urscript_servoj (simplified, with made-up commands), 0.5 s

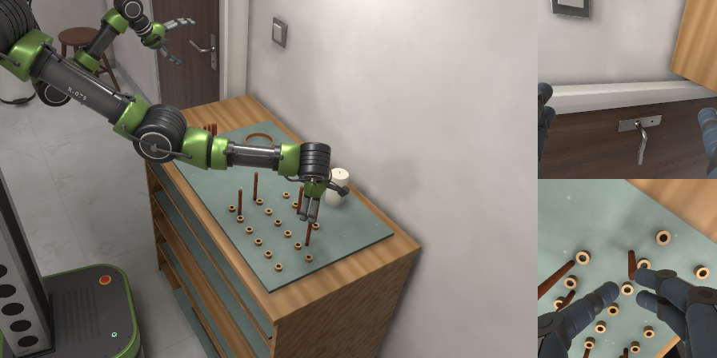R joints 25 48 41 39 -78 104, 719 -442 987, 0 1 -100, -69 -72 0, 14, tips 0 -16 145, 12 14 147, -12 15 146. L joints 12 2 132 0 -106 0, 576 325 1161, 91 19 -38, -37 -8 -93, 126, tips 0 75 145, 12 -74 147, -12 -74 147. Torso joints 731. Base. Camera 229 -1209 1825, 33 70 -63, 92 -37 6
right: servoj([0.4343, 0.8463, 0.7146, 0.6773, -1.3545, 1.8230])
right: rq_move(228)
right: set_thumb([0.000, -0.016, 0.145])
right: set_index([0.012, 0.014, 0.147])
right: set_middle([-0.012, 0.015, 0.146])
left: servoj([0.2134, 0.0362, 2.3070, 0.0057, -1.8531, 0.0028])
left: rq_move(0)
left: set_thumb([0.000, 0.075, 0.145])
left: set_index([0.012, -0.074, 0.147])
left: set_middle([-0.012, -0.074, 0.147])
set_torso([0.731])
set_base([0.000, 0.000, 0.0000])

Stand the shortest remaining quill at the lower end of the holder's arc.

right: servoj([0.4485, 0.8954, 0.5991, 0.6863, -1.3048, 1.7662])
right: rq_move(227)
right: set_index([0.012, 0.015, 0.147])
